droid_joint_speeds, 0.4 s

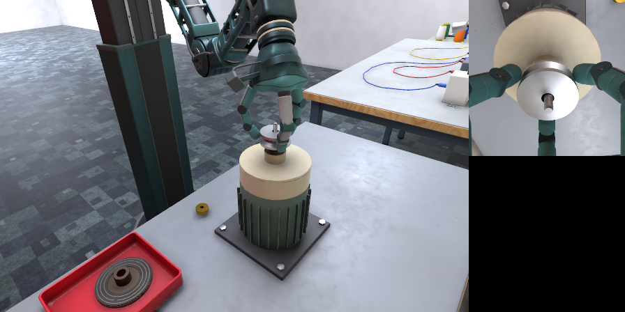R joints 24 39 92 -14 -93 -163, 551 -240 970, 0 0 -100, -69 72 0, 57, tips 0 -36 153, 32 18 152, -32 18 152. Torso joints 666. Base. Camera 774 -670 1224, -51 68 -53, 82 57 -5

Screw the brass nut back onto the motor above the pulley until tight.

[0.00, 0.19, 0.11, -0.03, -0.30, -0.06, 0.52, 0.000, -0.006, 0.000, 0.006, 0.004, 0.000, -0.004, 0.002, 0.000, 0.000, 0.000, 0.000, 0.000]
